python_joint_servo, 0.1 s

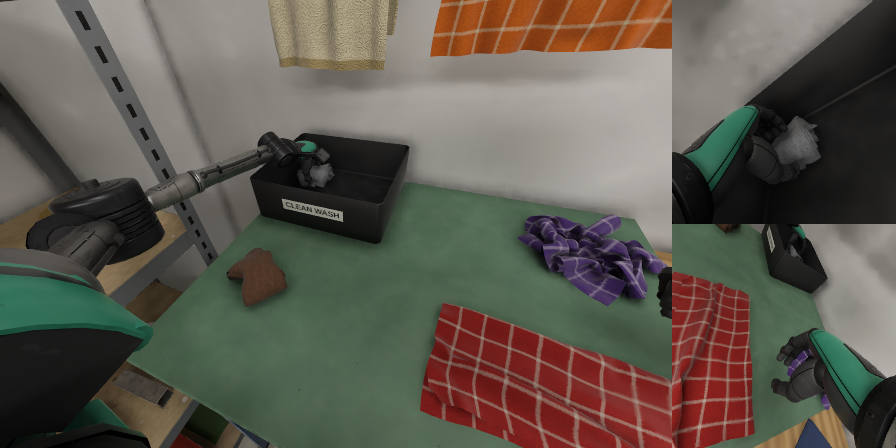R joints 59 70 -45 107 100 -71 -32, 478 -252 992, 0 0 -100, 48 88 0, 28, tips 15 25 124, 24 69 126, 7 68 125, -10 40 66, -21 39 60. L joints 71 55 -69 63 45 -32 39, 708 462 909, 34 8 -94, -91 -21 -34, 55, tips 15 -12 124, 21 -82 125, 4 -82 125, -12 -83 122, -28 -84 109. Torso joints 256. Base. Head 29 36. Camera 126 42 1317, 64 39 -66, 48 -88 -5
right.servo_j([1.036, 1.227, -0.784, 1.861, 1.748, -1.232, -0.562])
right.gripper.move(0.028)
right.move_thumb(0.015, 0.025, 0.124)
right.move_index(0.024, 0.069, 0.126)
right.move_middle(0.007, 0.068, 0.125)
right.move_ring(-0.010, 0.040, 0.066)
right.move_little(-0.021, 0.039, 0.060)
left.servo_j([1.231, 0.961, -1.201, 1.103, 0.787, -0.551, 0.677])
left.gripper.move(0.055)
left.move_thumb(0.015, -0.012, 0.124)
left.move_index(0.021, -0.082, 0.125)
left.move_middle(0.004, -0.082, 0.125)
left.move_ring(-0.012, -0.083, 0.122)
left.move_little(-0.028, -0.084, 0.109)
torso.move(0.256)
base.move(0.000, 0.000, 0.000)
head.move(0.501, 0.621)

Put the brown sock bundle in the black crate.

right.move_index(0.024, 0.068, 0.126)
left.servo_j([1.231, 0.968, -1.200, 1.114, 0.786, -0.555, 0.680])
left.move_index(0.021, -0.083, 0.125)
head.move(0.500, 0.621)
